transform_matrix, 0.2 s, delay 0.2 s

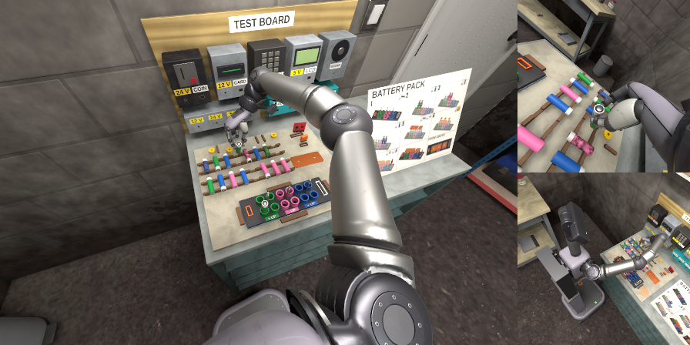R 555 -164 957, -22 2 -97, 10 100 0, 6, tips 12 26 105, 13 52 106, 5 37 56, -8 35 50. Base. Head -25 52. Camera 120 -33 1385, 56 -26 -79, -42 -91 0
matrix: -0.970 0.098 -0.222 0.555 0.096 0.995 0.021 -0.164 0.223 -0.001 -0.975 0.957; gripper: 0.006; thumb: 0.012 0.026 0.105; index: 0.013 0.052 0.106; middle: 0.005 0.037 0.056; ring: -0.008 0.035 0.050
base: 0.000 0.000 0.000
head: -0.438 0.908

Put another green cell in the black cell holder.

matrix: -0.906 0.090 -0.414 0.446 0.086 0.996 0.027 -0.181 0.414 -0.012 -0.910 0.965; gripper: 0.000; thumb: 0.014 0.033 0.103; index: 0.014 0.045 0.104; middle: 0.005 0.037 0.057
